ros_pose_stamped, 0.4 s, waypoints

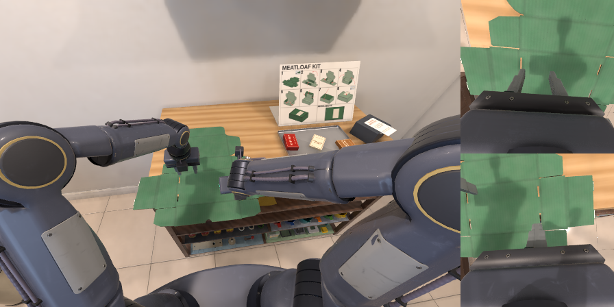R 388 -78 85, 46 -1 -89, -2 -100 0, 0. L 494 90 70, 17 0 -99, -2 -100 0, 50. Base. Head -8 47. Camera 51 -11 624, 67 -10 -73, -14 -99 0
right_pose: {position: {x: 0.3880, y: -0.0778, z: 0.0847}, orientation: {x: 0.972, y: -0.009, z: 0.235, w: 0.001}}
right_gripper: {position: 0.0000}
left_pose: {position: {x: 0.4937, y: 0.0902, z: 0.0702}, orientation: {x: 0.996, y: -0.011, z: 0.085, w: 0.000}}
left_gripper: {position: 0.0497}
base: {forward: 0.0000, left: 0.0000, turn_left: 0.000}
head: {pan: -0.140, tilt: 0.821}

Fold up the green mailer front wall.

right_pose: {position: {x: 0.3186, y: -0.0557, z: 0.0569}, orientation: {x: 0.972, y: -0.009, z: 0.234, w: 0.001}}
right_gripper: {position: 0.0002}
left_pose: {position: {x: 0.4994, y: 0.0806, z: 0.0222}, orientation: {x: 0.996, y: -0.011, z: 0.086, w: 0.001}}
